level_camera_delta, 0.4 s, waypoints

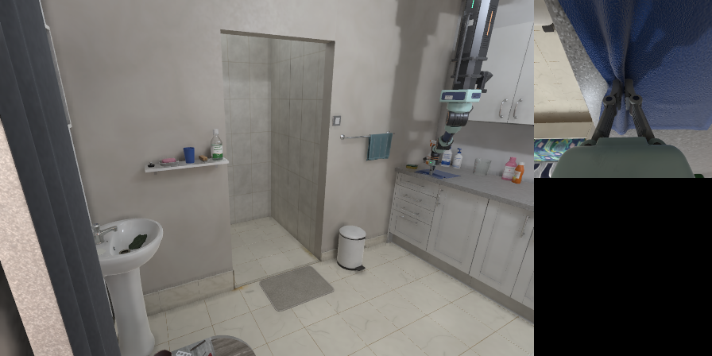R 1559 703 2365, 0 100 0, 91 0 42, 5. Base. Camera 1630, 0 30 95, 100 0 0

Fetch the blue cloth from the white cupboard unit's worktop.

R499494498500500500495 B500500500
